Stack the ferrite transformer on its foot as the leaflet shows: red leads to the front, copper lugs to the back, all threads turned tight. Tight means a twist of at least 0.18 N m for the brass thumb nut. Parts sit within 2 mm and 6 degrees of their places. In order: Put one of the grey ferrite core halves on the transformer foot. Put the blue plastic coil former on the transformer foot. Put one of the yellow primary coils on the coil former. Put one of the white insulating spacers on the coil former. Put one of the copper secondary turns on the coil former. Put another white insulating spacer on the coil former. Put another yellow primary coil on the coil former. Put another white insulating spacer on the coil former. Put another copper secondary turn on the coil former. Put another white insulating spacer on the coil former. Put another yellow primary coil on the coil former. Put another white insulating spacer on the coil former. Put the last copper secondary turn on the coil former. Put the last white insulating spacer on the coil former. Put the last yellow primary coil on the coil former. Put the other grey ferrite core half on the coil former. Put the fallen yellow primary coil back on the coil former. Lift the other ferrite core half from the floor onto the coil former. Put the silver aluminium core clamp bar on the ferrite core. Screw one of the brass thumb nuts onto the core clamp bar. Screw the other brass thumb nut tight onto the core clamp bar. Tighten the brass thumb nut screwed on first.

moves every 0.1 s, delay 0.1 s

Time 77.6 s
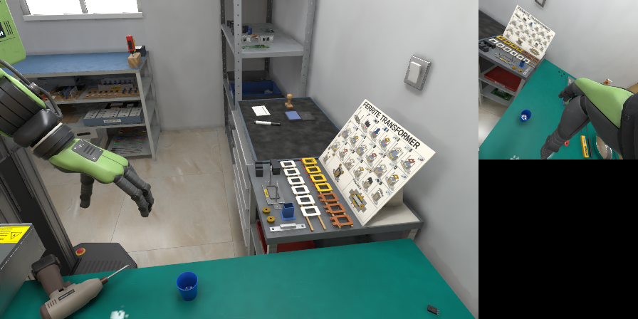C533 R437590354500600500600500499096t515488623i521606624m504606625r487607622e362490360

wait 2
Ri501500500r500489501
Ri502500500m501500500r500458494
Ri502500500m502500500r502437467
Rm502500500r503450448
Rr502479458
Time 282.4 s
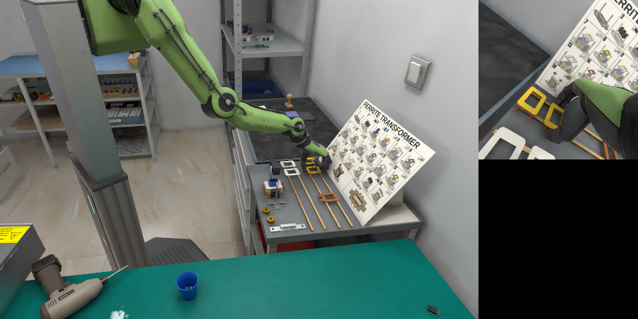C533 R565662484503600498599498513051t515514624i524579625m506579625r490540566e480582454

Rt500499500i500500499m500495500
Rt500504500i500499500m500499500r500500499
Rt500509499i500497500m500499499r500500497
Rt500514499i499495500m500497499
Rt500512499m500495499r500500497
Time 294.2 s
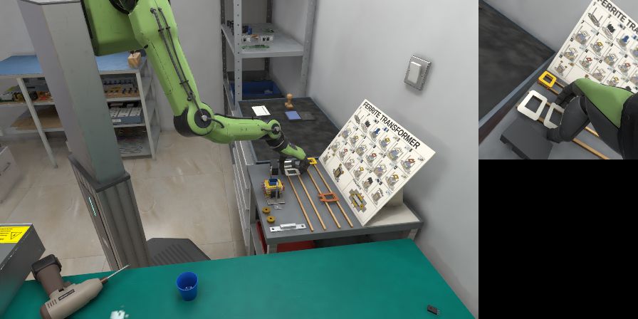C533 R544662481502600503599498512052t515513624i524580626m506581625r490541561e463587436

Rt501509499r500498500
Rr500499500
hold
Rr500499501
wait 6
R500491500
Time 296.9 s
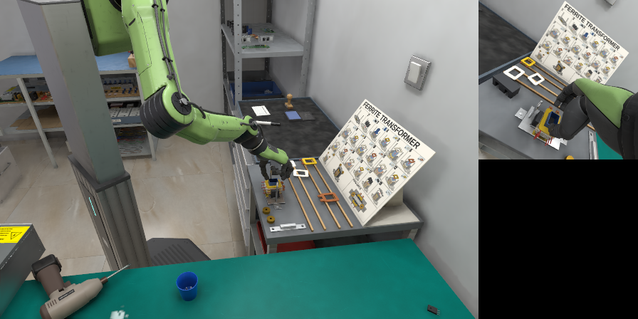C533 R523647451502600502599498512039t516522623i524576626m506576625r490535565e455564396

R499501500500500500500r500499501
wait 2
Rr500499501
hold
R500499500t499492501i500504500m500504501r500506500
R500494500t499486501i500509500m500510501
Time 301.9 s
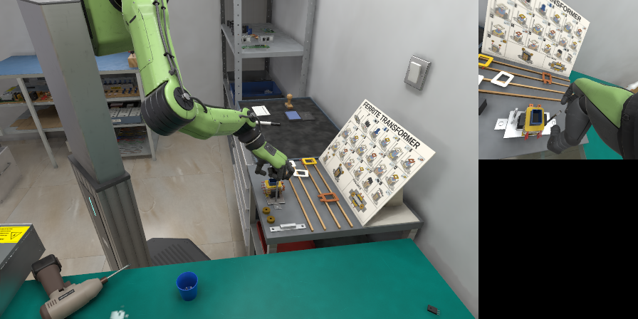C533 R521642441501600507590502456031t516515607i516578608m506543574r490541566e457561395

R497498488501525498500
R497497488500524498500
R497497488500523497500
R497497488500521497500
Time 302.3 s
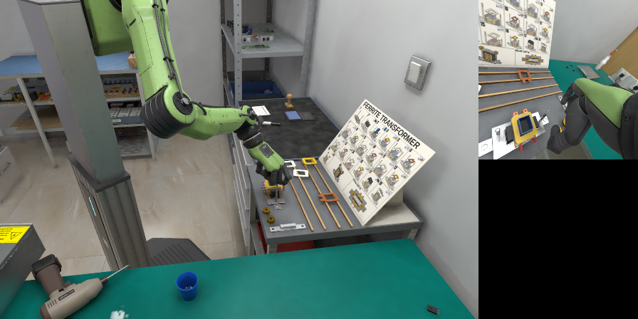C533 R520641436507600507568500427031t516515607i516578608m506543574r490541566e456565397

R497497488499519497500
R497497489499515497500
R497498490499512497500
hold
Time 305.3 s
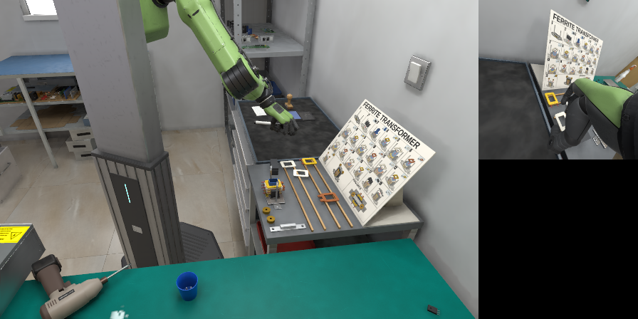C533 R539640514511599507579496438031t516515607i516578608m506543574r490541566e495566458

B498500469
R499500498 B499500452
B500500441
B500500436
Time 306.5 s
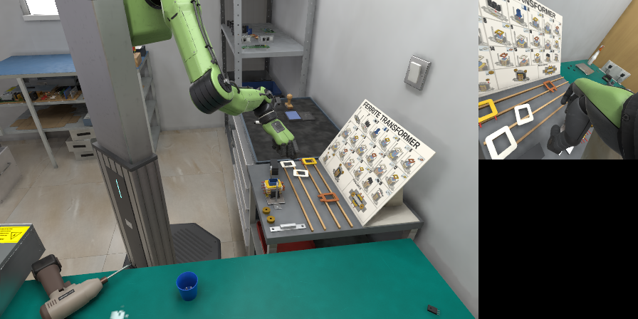C533 R535640473513599504557496418031t516515607i516578608m506543574r490541566e476566434

hold
R504504502501504500500
R508509504501508500500
R511511505501512499500
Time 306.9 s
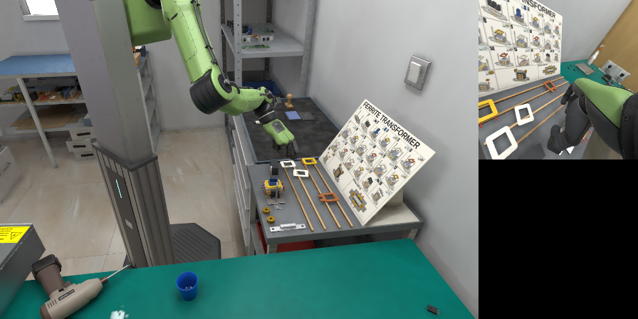C533 R536641473514599504553496415031t516515607i516578608m506543574r490541566e476569437

R513512505501516499500
R514514505501520498500
R514515506501522498500
R515516507501524498500
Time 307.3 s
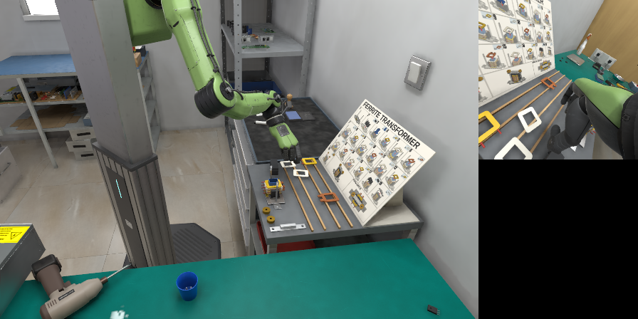C533 R542647475516599502530498405031t516515607i516578608m506544574r490541566e479577449

R517517507500525499500
R518517508500523500500
R517516507500518501500
R512512505500512502500
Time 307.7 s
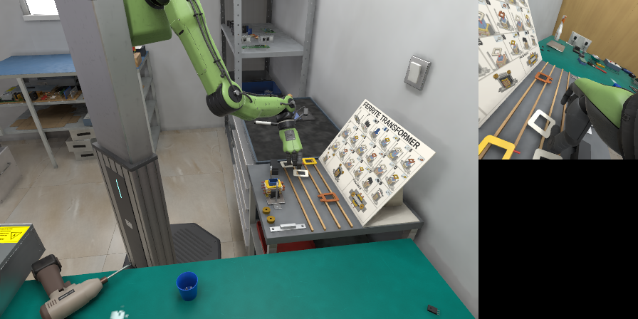C533 R549655478517599497495498400031t516515607i516578608m506544574r490541566e487582468

R507507503500506501500
R503503501500503500500
R501501500
hold
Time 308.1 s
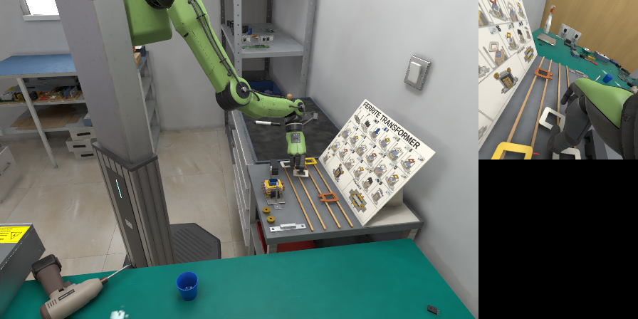C533 R552657479515599496486498401031t516515607i516578608m506544574r490541566e490582473

R500500500500500500500
hold
R500500500
R500501500
R500506500500500502500
R500510499500500503500
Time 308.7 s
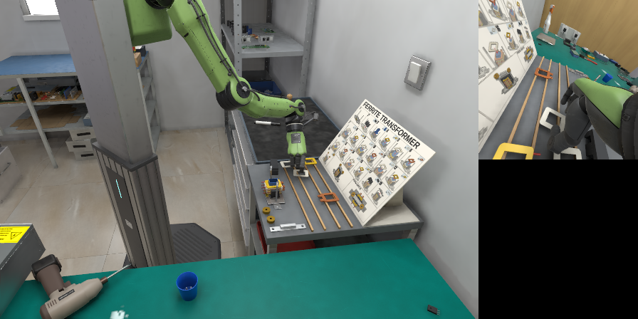C533 R552658479514599496486498401031t516515607i516578608m506544574r490541566e490582474

R501512500501500503500
R501512500501500503500
R500510500501500504500
R500507500500500503500
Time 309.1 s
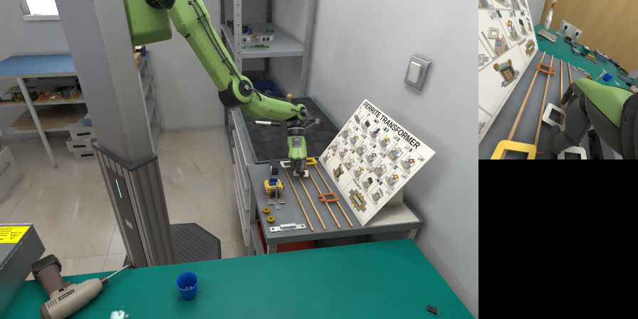C533 R552663479510599497486498401031t516515607i516578608m506544574r490541566e492582477

hold
hold
hold
Rt501505499i501495500
hold
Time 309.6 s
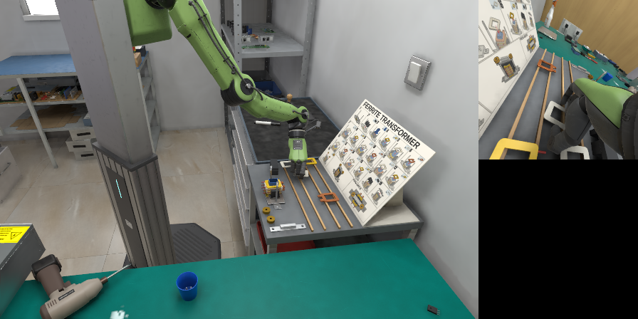C533 R552665479507600497486498401031t516515607i516578608m506544574r490541566e493581480

Ri501495500
Rt500504500i500495500
Rt500503500i500495500
Rt500499500i500498499
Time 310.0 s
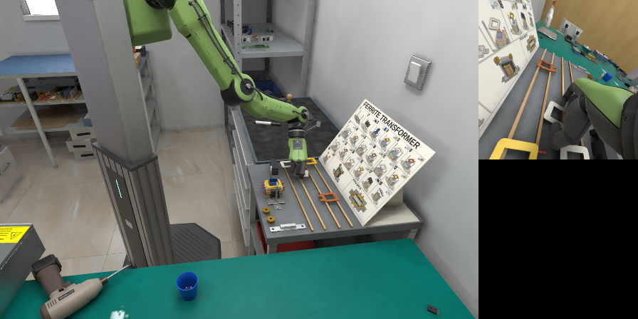C533 R552665479507600497486498401023t516520607i517573608m506544574r490541566e493581480

Rt500502499i501496498m500500497r500500498
R500501500t500503499r500500497
Rt500505499i500496499m500500497
Rt500504499m500500497r500500497
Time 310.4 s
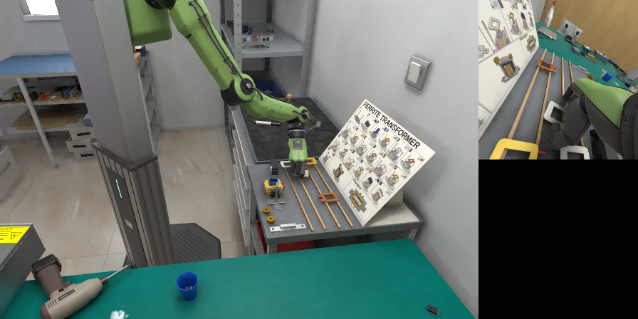C533 R552665479507600497486498401023t517520607i517573608m506544572r490541564e493581480

Rm500500497r500500497
Rm500500497
Rm500500497r500500497
Rr500499500
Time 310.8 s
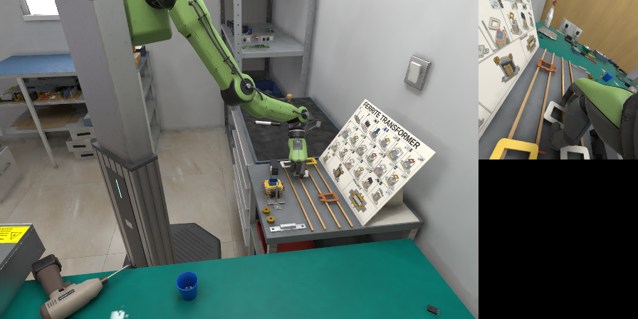C533 R552665479507600497486498401023t517520607i517573608m506544567r490541559e493581480

hold
hold
Rr500499501
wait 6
R500493501499499500500
R499486500498498500500
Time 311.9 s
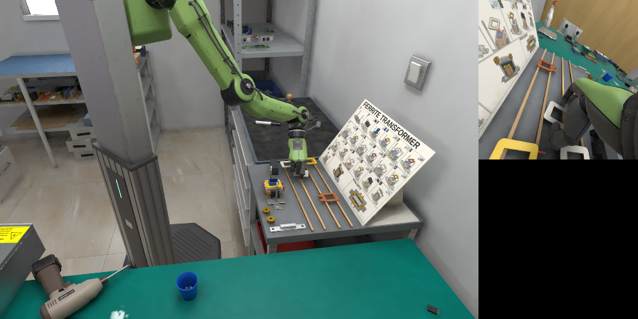C533 R552664479507600497486498401023t517520607i516573608m506544566r490539561e493581479

R495485496498495499500
R490489492499490499500
R485494489500486500500
R484499489501485500500
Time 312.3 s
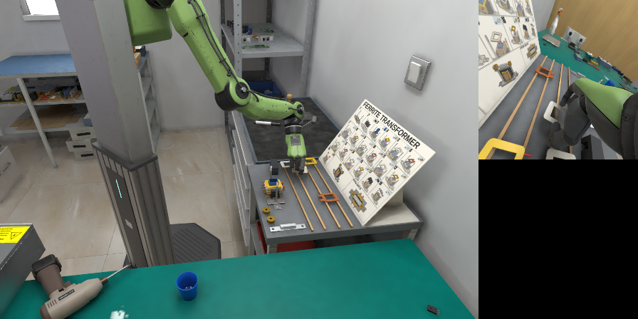C533 R548659476509600496500496400023t517520607i516573608m506544566r490539561e487582468

R488505492501488501500
R494508495501493501500
R498506498
hold
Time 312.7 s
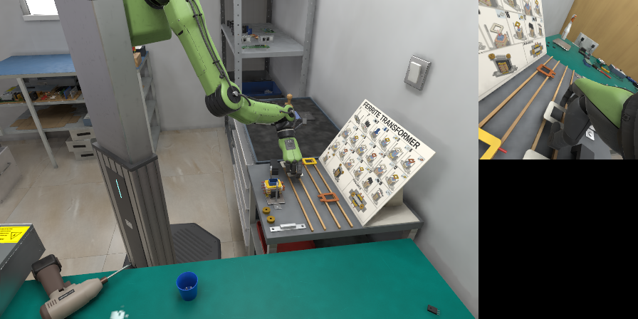C533 R545661474508600499512498401023t517520607i516573608m506544566r490539561e482582462

R500501501500500500500
hold
hold
R500503500501499499500
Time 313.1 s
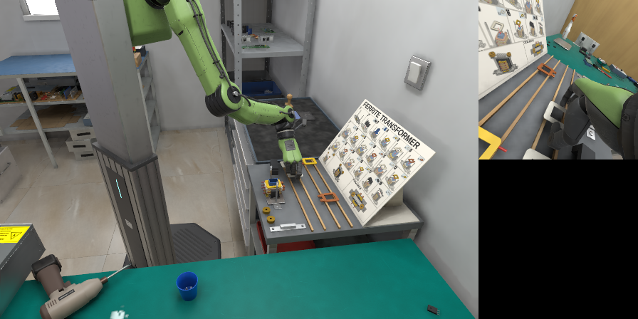C533 R545661474508600499512498401023t517520607i516573608m506544566r490539561e482582462

R499507500502498499500
R499508500
R500506500501500500500
R500503500
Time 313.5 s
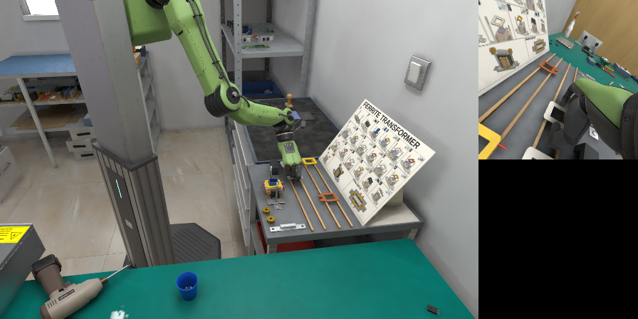C533 R545664474509600501514500401023t517520607i516573608m506544566r490539561e482582462

hold
hold
Rt500502499i500498499
Rt501500500i500499500
Rt500498500i500502500
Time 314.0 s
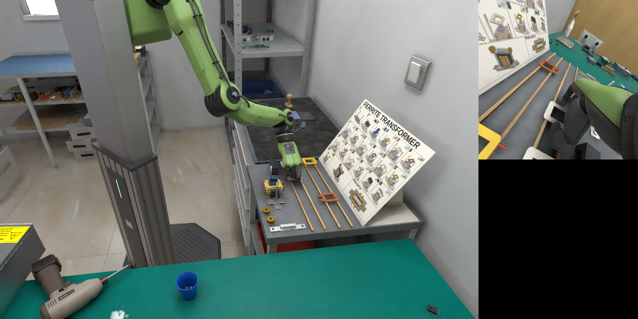C533 R545664474509600501513500401023t517520607i516573608m506544566r490539561e482583462

Rt499497500i500503500
Rt499495501i499506500m500500501
Rm500500504r500501503
Rt500498500m500500506r500501504
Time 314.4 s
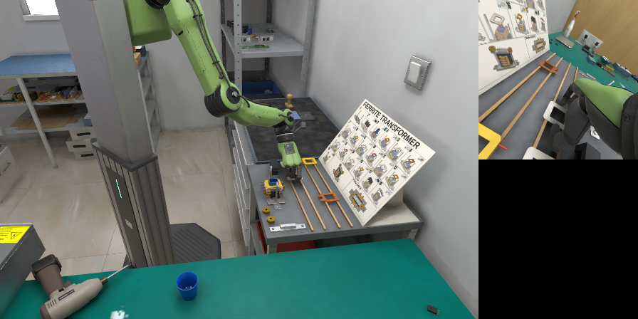C533 R545664474509600501513500401031t516515607i516578608m506543568r490539562e482583462

Rm500500505
R500495501m500500503
R500486501498499499500m500500502r500500501
R500481500498499499500t499500500
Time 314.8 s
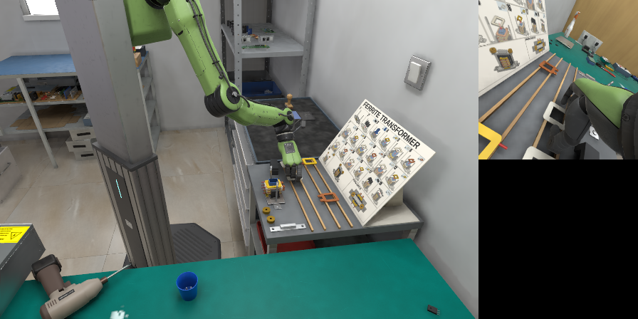C533 R545662474509600500514499401031t516515607i516579608m506543573r490540565e482582461

R499482500498500499500
R499487500498500499500
hold
hold
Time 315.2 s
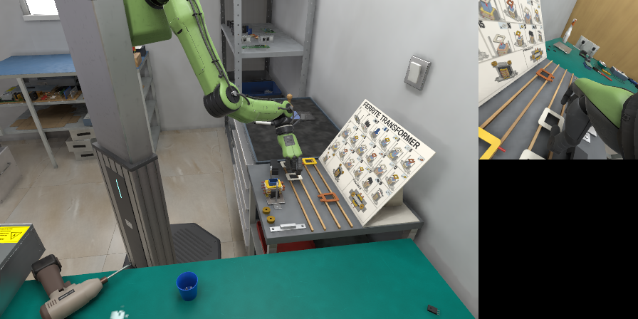C533 R545656474511599498514496401031t516515607i516579608m506543574r490540566e482581458

hold
Rt500500501i500501502m500500501
Rt501496508i501506510m499501512
Rt502488515i502516516m498514535
Rt498478514i505522513m499537546
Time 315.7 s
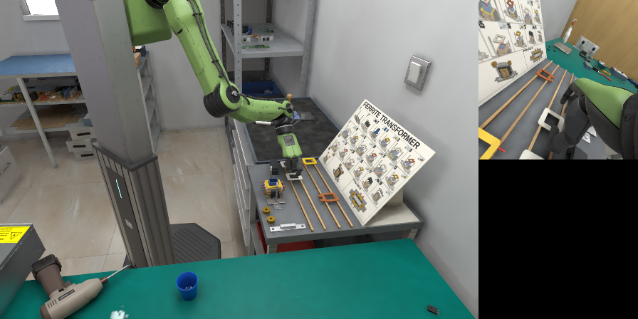C533 R545656474511599498514496401036t516513613i516584616m506543582r490540566e482581458

Rt499478507i506515506m501557536
Ri506505501m502546516
Rt500494499i504503499m502528502
hold
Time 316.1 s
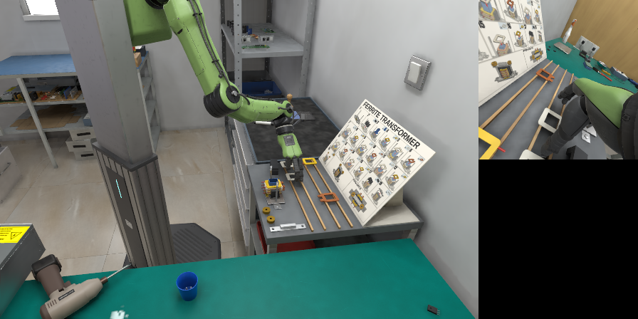C533 R545656474511599498514497401096t516489623i523603625m506602626r490540566e482581458

Rm500504499
Rt500512501i500494500m500492499
Rt500517502i500490500m500488500
Rt500516501i500490500m500488500
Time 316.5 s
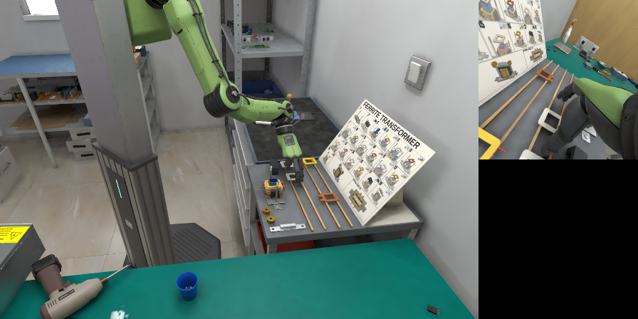C533 R545656474511599498514497401084t515498624i524596626m507598625r490540566e482581458

Rt500511500i500490499m500488500
Rt500505500i500496500m500490500
Rt500503500i500495500m500495500
Rt500504500i500498500m499500500
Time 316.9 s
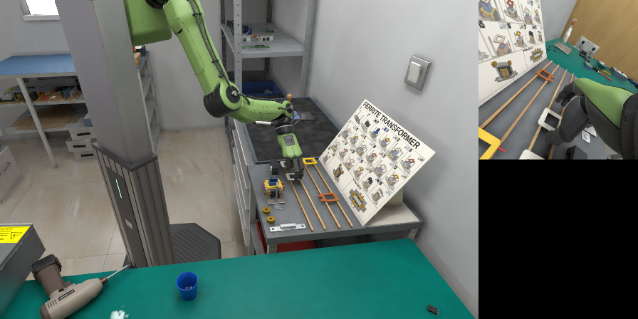C533 R545656474511599498514497401064t515508625i524588625m506586625r490540566e482581458

Rt500511499i500495500m500498499r500501499
Rt500501500i500499500m500498500r500501500
Rt500497500i500499500r500500501
hold
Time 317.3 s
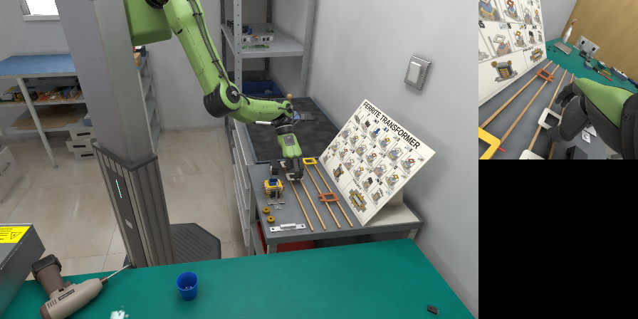C533 R545656474511599498514497401057t515512624i524585625m506585625r490540566e482581458

Rt500497500
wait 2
B500500497
B500500490
B500500483
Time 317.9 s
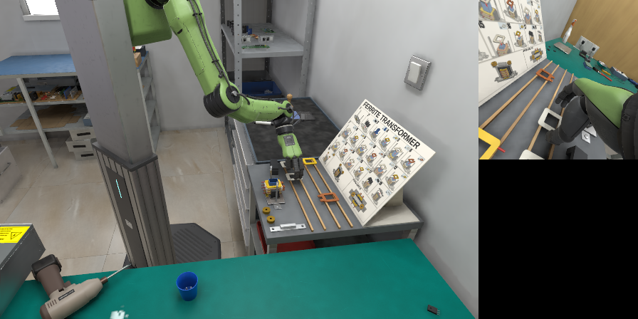C533 R544656473511599498514496401060t515510624i524585625m506584625r490540566e481581458

R500500500 B500500486
hold
hold
hold
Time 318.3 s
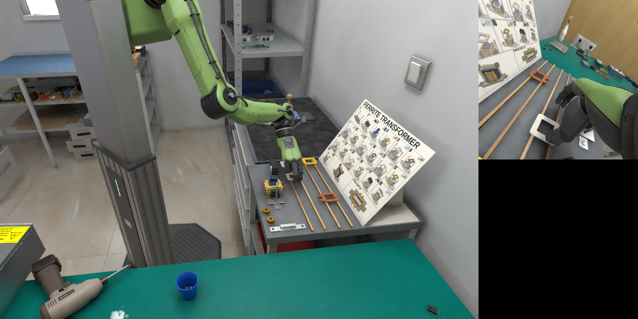C533 R543656469511599498511497401060t515510624i524585625m506584625r490540566e480581456

R500500501500497500500 B500500500
R501500500501494501500
R501500500501493501500
R501499501501493501500
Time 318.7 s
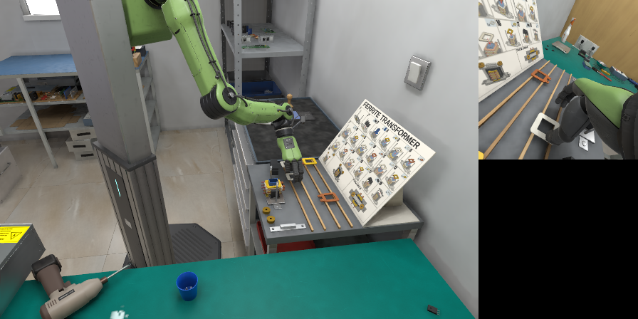C533 R544656469510600499516497401060t515510624i524585625m506584625r490540566e479580454

R500499501501493501500
R500500500500493501500
R501500501501493501500
R500499501501493501500
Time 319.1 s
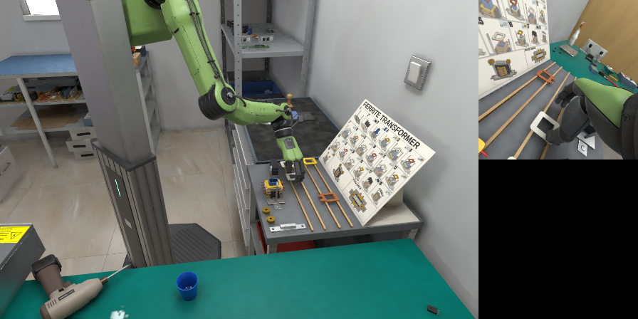C533 R544656469508600501527499404060t515510624i524585625m506584625r490540566e478580452

R500499501501493501500
R500500501501493501500
R500499502501493501500
R500499502500493501500
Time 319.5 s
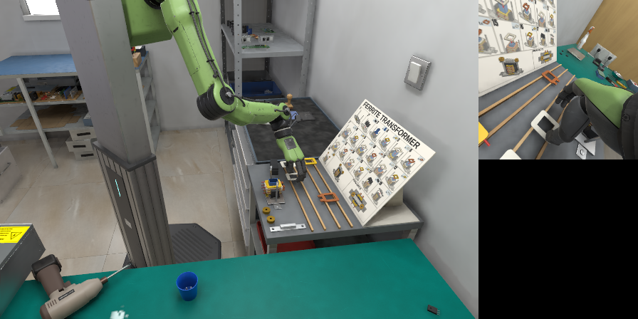C533 R544656470507600503537500407060t515510624i524585625m506584625r490540566e477579449

R500500500500491501500
R501500500501490501500
R501500501500489501500
R501500501500489501500
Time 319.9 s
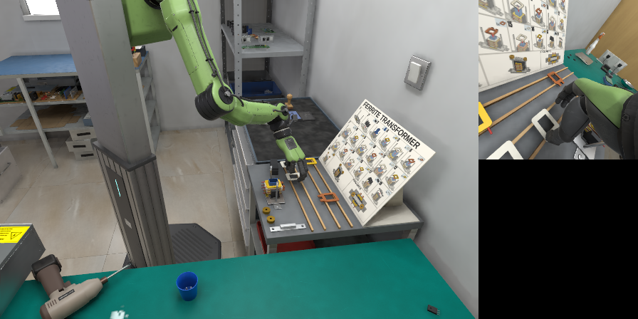C533 R544656470505600504549501413060t515510624i524585625m506584625r490540566e477577447

R501500501500489501500
R500500501500489501500
R500499501500489501500
R500499502500489500500
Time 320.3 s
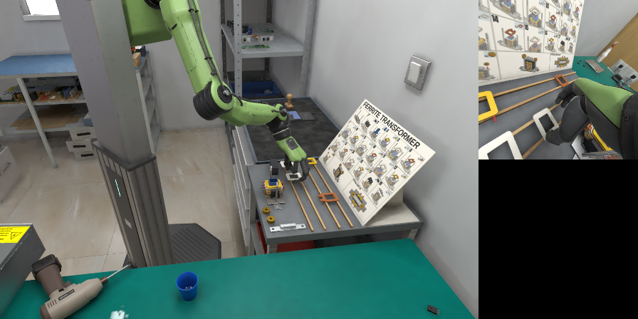C533 R544656471502600504563502422060t515510624i524585625m506584625r490540566e476575443

R500499502500489501500
R500500502500489501500
R500500502500489501500
R500500501499488501500
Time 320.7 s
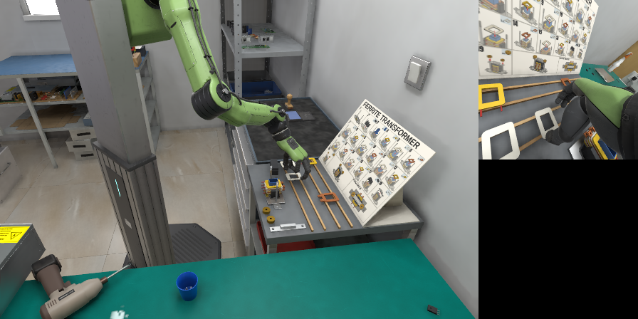C533 R544656471501600504574502433060t515510624i524585625m506584625r490540566e475574441

R500499501499488500500
R501499501500487500500
R501500501499487500500
R500500502499487500500
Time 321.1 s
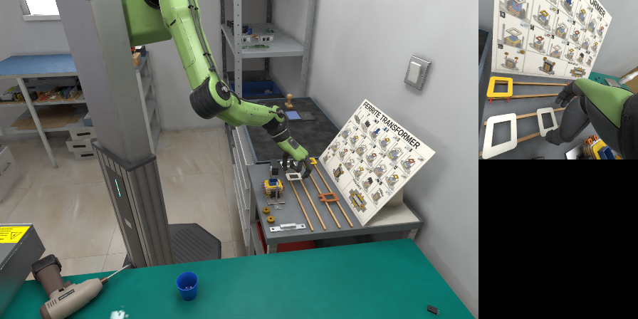C533 R545655472499600503586502450060t515510624i524585625m506584625r490540566e475571438

R500500502499487500500
R500499502499487500500
R500499502499487500500
R499499502499487500500
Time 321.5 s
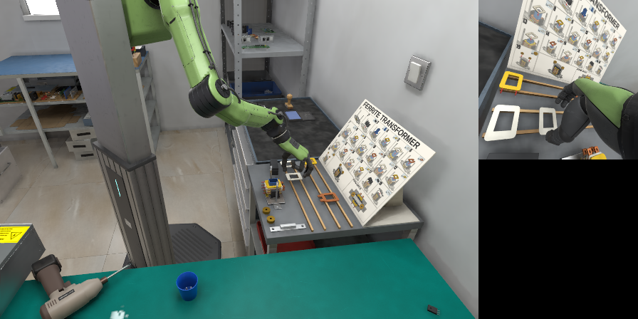C533 R545655472499600501595502467060t515510624i524585625m506584625r490540566e475569435

R499500502499489500500
R500500502499490500500
R500500501499491500500
R500499501499492500500
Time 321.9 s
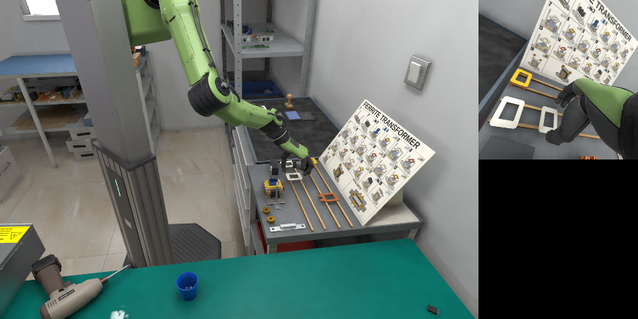C533 R545655473499600499599501484060t515510624i524585625m506584625r490540566e475567433

R500499501499492499500
R500499502499492499500
R500500502499493499500
R500500502499493499500
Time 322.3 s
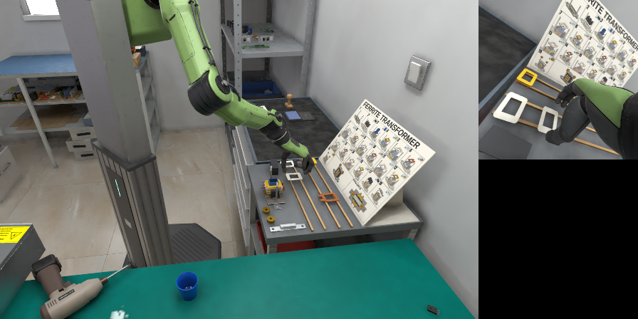C533 R545655473500600497600500494060t515510624i524585625m506584625r490540566e475566432

R499500501499492499500
R499500501499492499500
R500499501500493499500
R500499501500494499500
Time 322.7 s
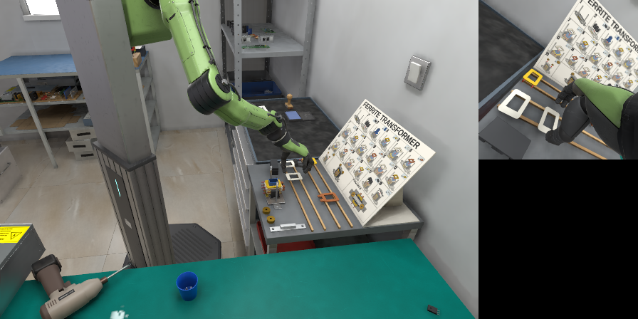C533 R545655474502600496600499507060t515510624i524585625m506584625r490540566e475565431

R500500501499496500500
R500500501500498500500
R500500500500499500500
hold
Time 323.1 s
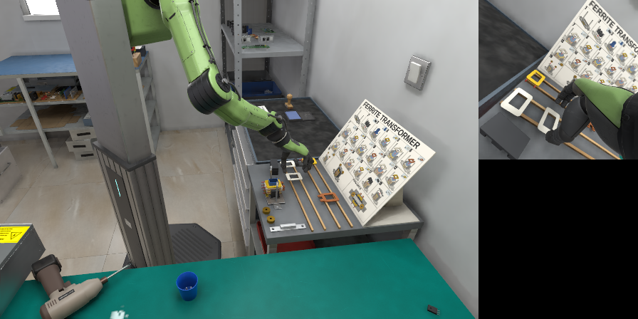C533 R545655474503600496599498512060t515510624i524585625m506584625r490540566e475565431

hold
hold
R499507500502501500500
R499514499504502501500
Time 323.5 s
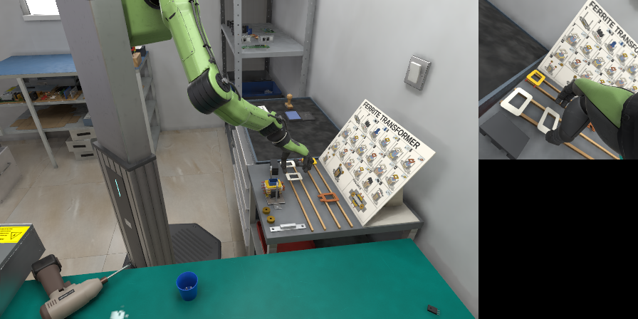C533 R545656474502600497599498512060t515510624i524585625m506584625r490540566e475566431

R500516499504502500500
R500513500503501500500
R500507500
R500503500
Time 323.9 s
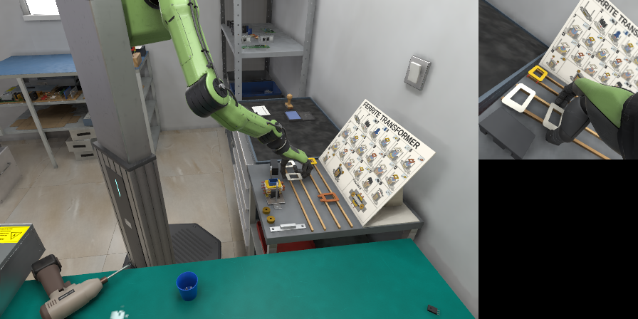C533 R545662474502600501599498510060t515510624i524585625m506584625r490540566e473569434

hold
hold
Rt500504500i500496500m500496500
Rt500505500i500495500m500495500
Rt500505500i500495500m500495500
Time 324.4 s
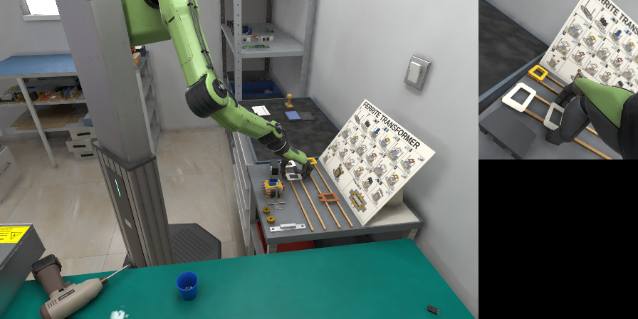C533 R545662474502600501599498510056t515511624i524582625m506582625r490540566e473569434

Rt500499500i500495500m500499500
Rt500503500i500499500m500499500r500500499
Rt500509500i500498500m500497500r500500497
Rt501511499m500496499
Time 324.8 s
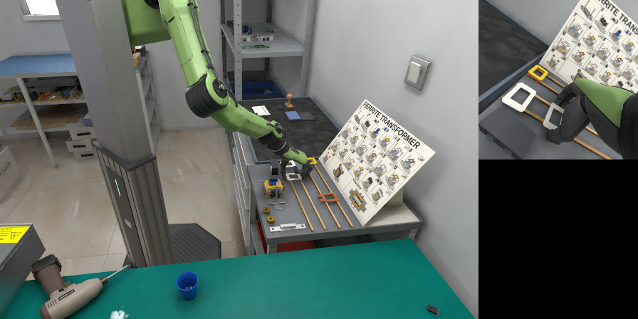C533 R545662474502600501599498510054t515511624i524580625m506581625r490540566e473569434

Ri499496500m500495499r500500497
Ri499495500r500500497
Rt500508499r500500497
Rr500500497
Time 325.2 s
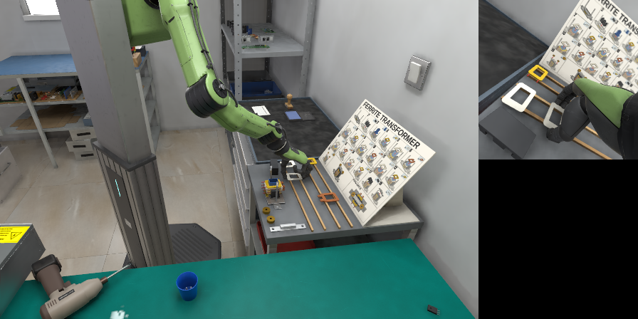C533 R545662474502600501599498510052t515513624i523580626m506580625r490540562e473569434

Ri500495499r500499500
hold
Rt500509499
Ri500496500r500499501
